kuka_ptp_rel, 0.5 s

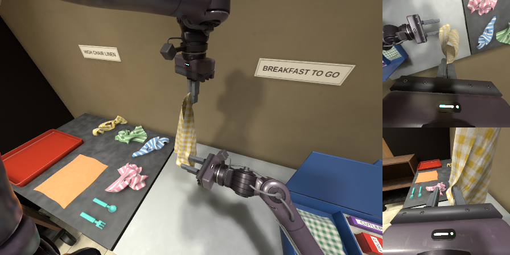R joints 11 23 -28 122 -48 -15 40, 422 94 267, 30 93 -21, 95 -31 0, 34. L joints 156 0 -144 77 -65 74 -64, 510 89 493, 0 0 -100, 55 84 1, 2. Torso joints 768. Base. Head 12 40. Camera 138 17 689, 75 16 -64, 21 -98 0

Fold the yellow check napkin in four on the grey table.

R: PTP_REL {A1 -0.71, A2 0.19, A3 -0.14, A4 -0.46, A5 0.56, A6 0.50, A7 -1.10}
L: GRIP(0.3)
